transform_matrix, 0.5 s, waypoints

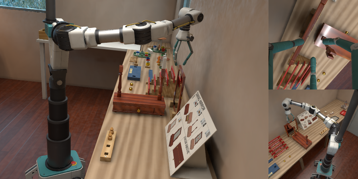R 686 -304 352, -1 1 -100, -87 50 1, 53, tips 0 -33 200, 28 17 200, -29 16 199. Base. Camera -259 -1526 784, 43 81 -39, 90 -43 9
matrix: -0.501 -0.866 -0.008 0.686 -0.866 0.501 0.008 -0.304 -0.003 0.011 -1.000 0.352; gripper: 0.053; thumb: 0.000 -0.033 0.200; index: 0.028 0.017 0.200; middle: -0.029 0.016 0.199
base: 0.000 0.000 0.000

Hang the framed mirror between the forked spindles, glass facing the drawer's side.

matrix: -0.487 -0.873 0.000 0.707 -0.873 0.487 0.001 -0.321 -0.001 0.001 -1.000 0.328
